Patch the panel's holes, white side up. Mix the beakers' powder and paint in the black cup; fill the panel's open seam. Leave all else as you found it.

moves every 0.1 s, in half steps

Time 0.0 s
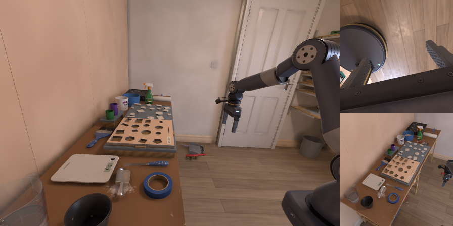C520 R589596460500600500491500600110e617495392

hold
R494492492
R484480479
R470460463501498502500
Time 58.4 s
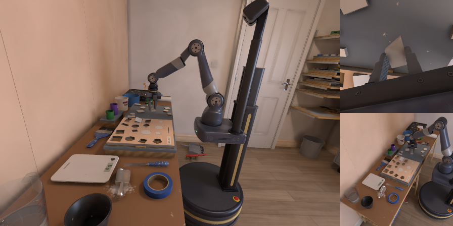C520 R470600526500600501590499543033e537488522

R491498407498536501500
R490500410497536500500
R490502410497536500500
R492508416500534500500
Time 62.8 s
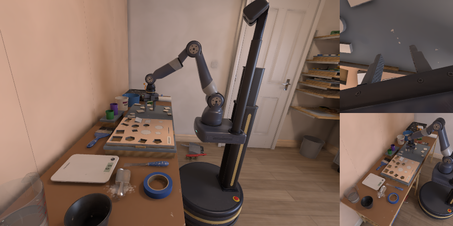C520 R466601528500600499585500552052e533490522

R500498587501464502500
R499498588502462499500
R499498588502462499500
R499498586501464502500
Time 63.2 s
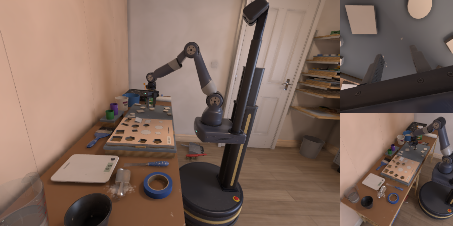C520 R466601547500600500567500574052e532492530

R500502587501466502500
R499508588500466500500
R499514576502470499500
R501516554503478500500
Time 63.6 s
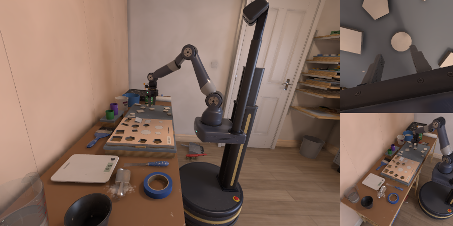C520 R466603565500600500548500588052e530495538

R501512532501488502500
R501506514
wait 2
R502498499
hold
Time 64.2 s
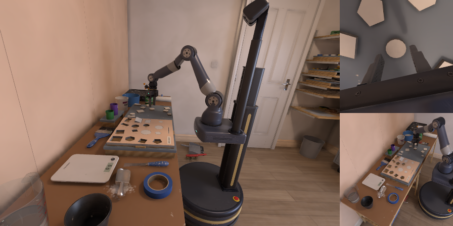C520 R466605568500600500545500589052e529496540

R502498499
R500498497
hold
R502498499
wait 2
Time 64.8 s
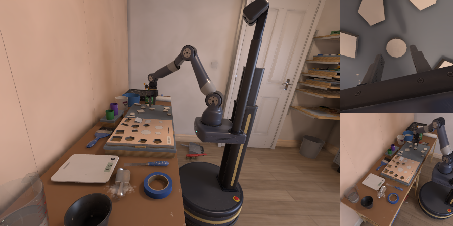C520 R466605567500600500545500589052e529496540

R503520500
R503538500500498500500
R503536500
R503524500
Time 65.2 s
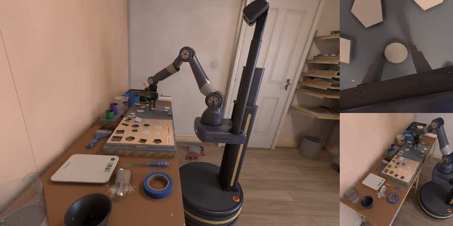C520 R466611567500600500544500590052e527498541

R500512500
R500504500
hold
R503498500500500500484
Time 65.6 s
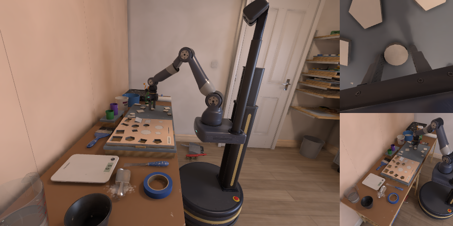C520 R466612567500600500545500590052e526499542

hold
hold
hold
R500496500
R500480500
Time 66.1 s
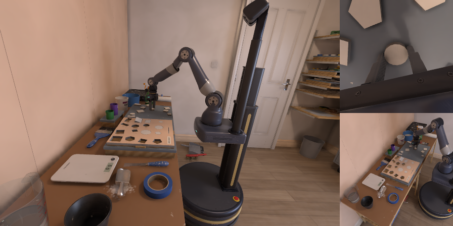C520 R466612567500600500545500590042e526499542

R501462494
R499446476500498500500
R495440454500494500500
R489458428500492500500
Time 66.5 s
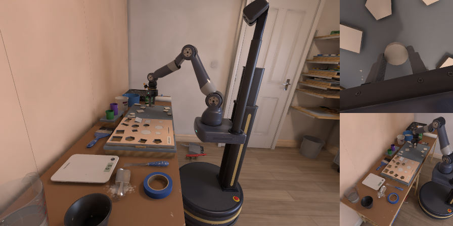C520 R465602562500600500543500590042e530494537

R487484412500492500500
R485498404500492500500
R486500401500492500500
R486498401497492500500
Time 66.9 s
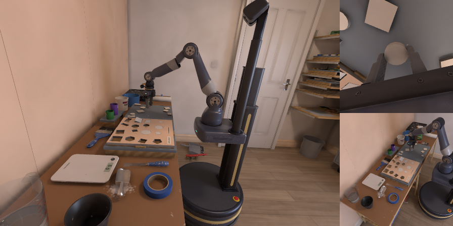C520 R462600542500600501537499593042e530493528

R486498401497492500500
R485500404498492501500
R486500401500492500500
R484498402500492500500
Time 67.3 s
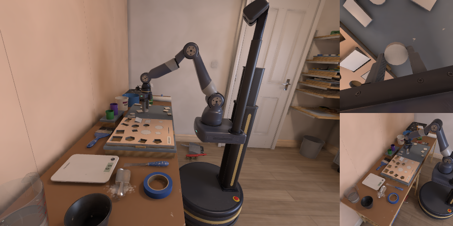C520 R458600520500600501531499595042e528493519

R486498401498492501500
R486498401498492501500
R485498404500492500500
R485500404499492498500
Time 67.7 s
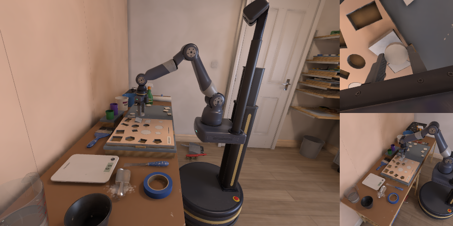C520 R454600498500600501525499597042e526496509

R485500406498492501500
R487508412498492501500
R488512421498492501500
R492514443
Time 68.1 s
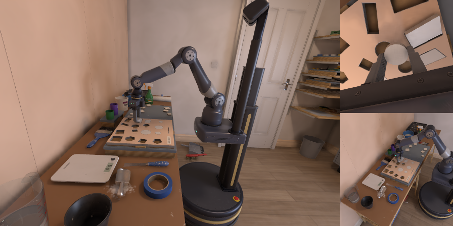C520 R451601478500600500519500598042e522501500

R495512466500498500500
R498506487
R500500497498498501500
hold
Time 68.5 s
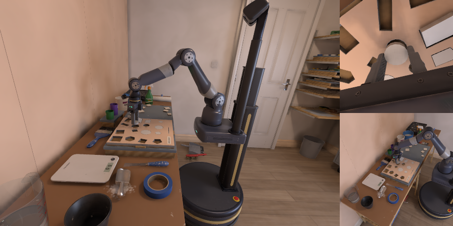C520 R450603473500600500518500598042e520503498

hold
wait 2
R502498503
hold
R501498504
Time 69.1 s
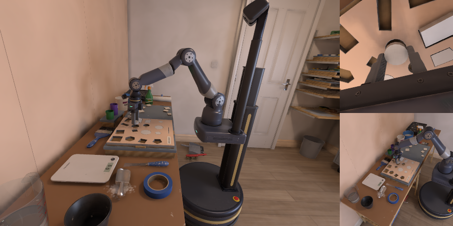C520 R450603473500600500518500598042e520502498

hold
R501498502
hold
R504504499
R506514498
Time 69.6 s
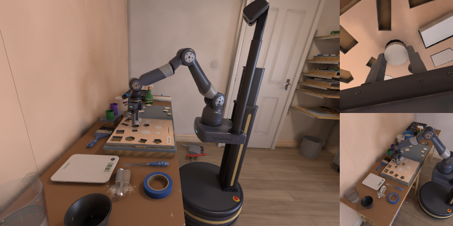C520 R451604473500600500518500598042e520503498

R505520496500498500500
R503516498
R503508500
R502506503
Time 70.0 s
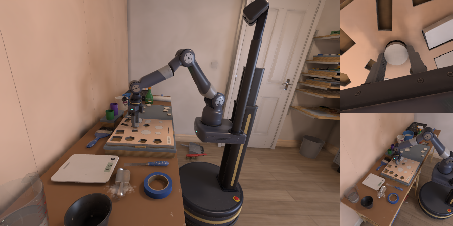C520 R451607473500600500517500599042e519504497

R502508503
R501508502
R501506502
hold
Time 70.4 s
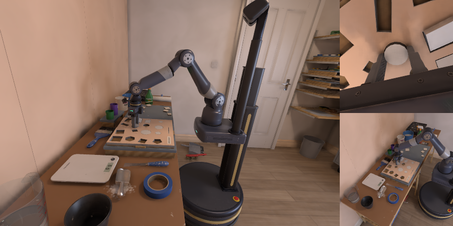C520 R451609473500600500517500599042e519505497

hold
R501498502500500500510
R501498502500500500506
hold
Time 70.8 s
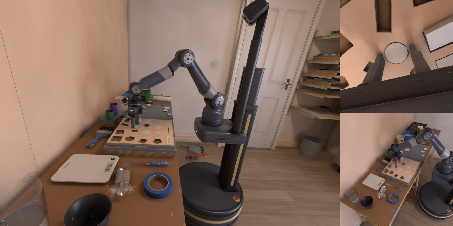C520 R451609473500600500517500599048e518505497

hold
R503496500
R503486500
R502476503
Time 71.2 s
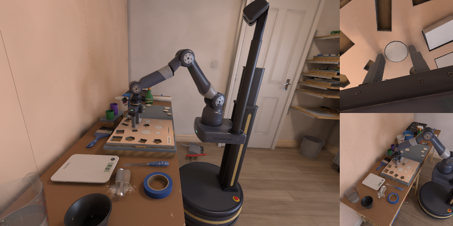C520 R451607473500600500517500599048e519504497

R499474508
R493478518500496500494
R488484537500490500500
R481490554500486500500
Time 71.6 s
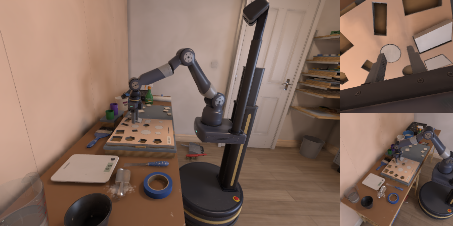C520 R449604479500600500512500599042e520503499

R476494565500484500500
R474500569500482500500
R477510562500484500500
R481518552500488500500
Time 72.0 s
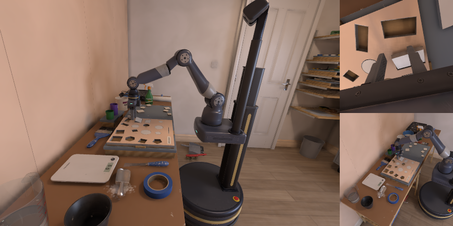C520 R443605492500600500500500600042e517504506

R488522534500492500500
R496520518
R500512507
hold
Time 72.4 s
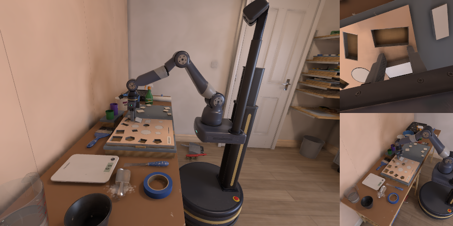C520 R442609496500600500497500600042e514506508

hold
hold
R504498499
R508498501
R511498502
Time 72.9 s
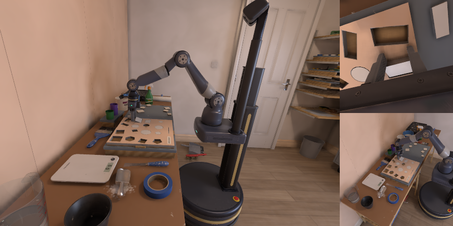C520 R443609496500600500497500600042e514506508

R508498501
R507498500
R506498501
R506498501
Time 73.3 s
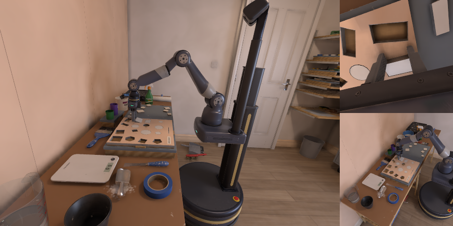C520 R444609496500600500497500600042e515505508

hold
R504496502
R501494502
R498490501
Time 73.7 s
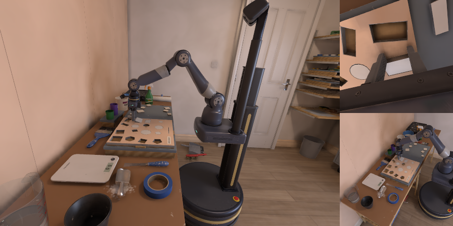C520 R444608496500600500497500600042e515505508

R497488500
R500488500
R501488502
R501486502
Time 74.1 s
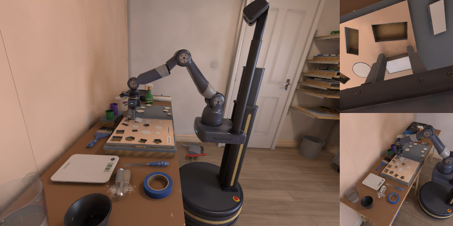C520 R443605496500600500497500600042e516504508

R501490502
hold
hold
R508496501500500510533
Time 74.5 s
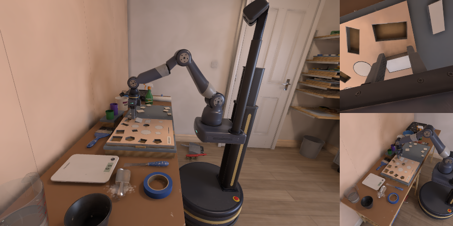C520 R443605496500600500497500600043e516504508

R517494502499500518500
R524494502498500524500
R523498500499500526500
R520500500501500524500
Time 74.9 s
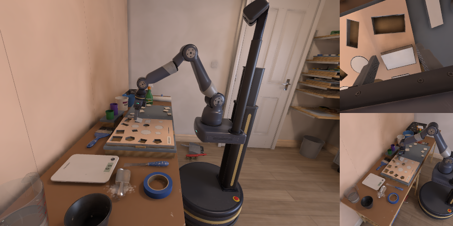C520 R448604496482598499497500600075e525496508

R518502501498500521500
R510508503500500513500
R500514503
R496518501
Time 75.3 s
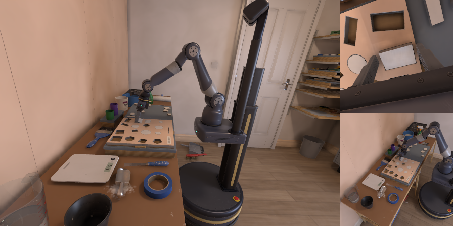C520 R449607496474597499497500600075e528494508

R497514500
R498508501
hold
R501500502
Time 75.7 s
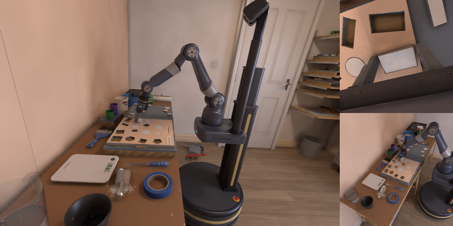C520 R448608496474597499497500600075e526495508

R503500500500502500482
hold
R501498502
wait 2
R501494502
R501488502
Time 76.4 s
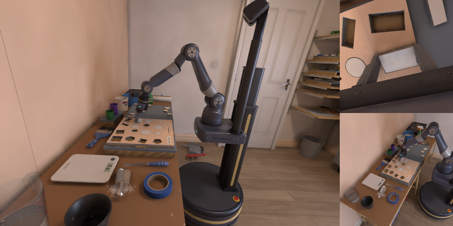C520 R449609496474597500498500600065e526495508

R501480502499498496500
R500474500499498488500
R498476501499500478500
R501486502500500470500
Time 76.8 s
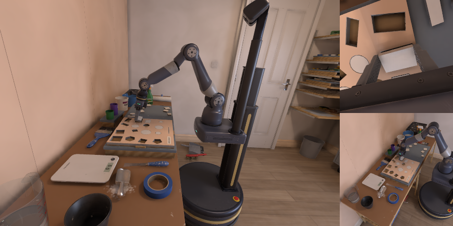C520 R448605496483599500498500600065e525496508

R502490499501500472500
R503492500502500479500
R503496500500500487500
hold
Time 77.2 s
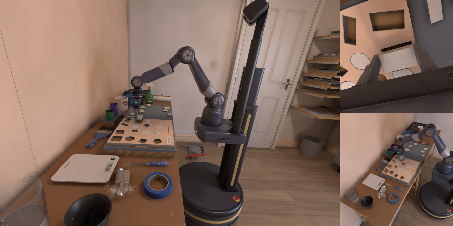C520 R448603496500600500498500600065e520500508

hold
hold
R502508503
R502518503
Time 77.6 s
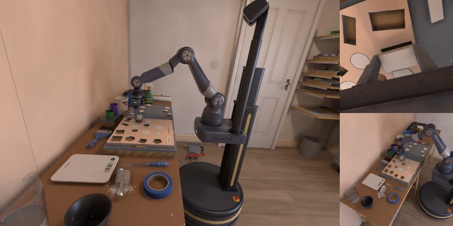C520 R449604496500600500498500600065e520501508

R502518503
R503510500
R503508500
R501508502
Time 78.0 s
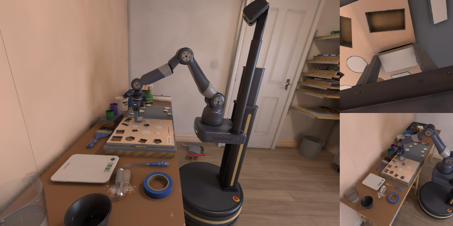C520 R449607496500600500498500600065e519502508

R501508502
R501508502
hold
hold
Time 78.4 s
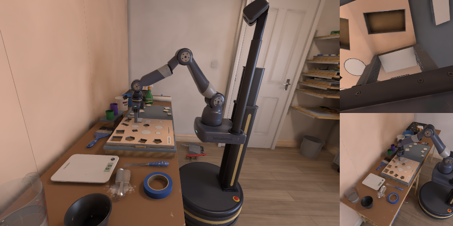C520 R449609496500600500498500600065e518502508

R503498500
hold
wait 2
R501498502500502500510
R501498502500502500506
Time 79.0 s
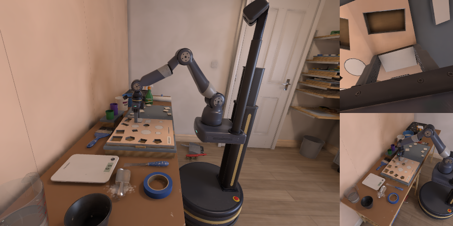C520 R449609496500600500499500600071e518502508

hold
hold
R503492500
R503482500
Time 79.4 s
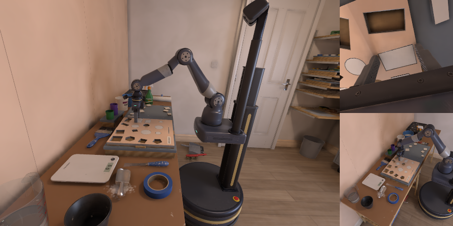C520 R449608496500600500499500600071e518502508

R499472506
R496468515
R486472535498502501475
R473478560498506501500
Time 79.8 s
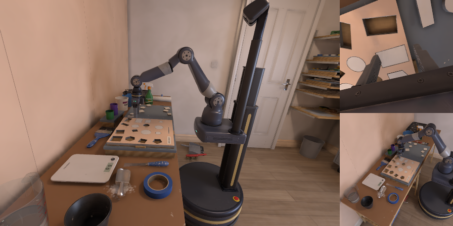C520 R446602501500600500500500600061e520500510

R466488581500510500500
R461494589500510500500
R463502590500510500500
R461508589500510500500
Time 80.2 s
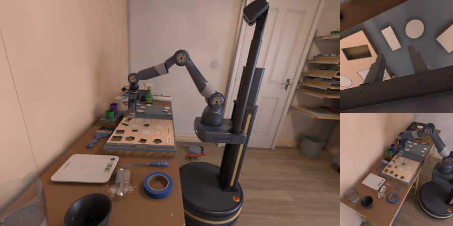C520 R438602521500600499508501600046e515505518

R468512574
R478514554501502502500
R489510528501502502500
R497504510
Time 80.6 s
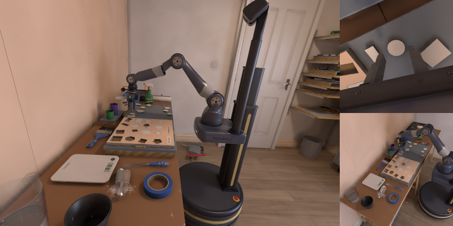C520 R433605530500600499510501600046e510510524

hold
hold
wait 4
R503518498
R503536498500498500500
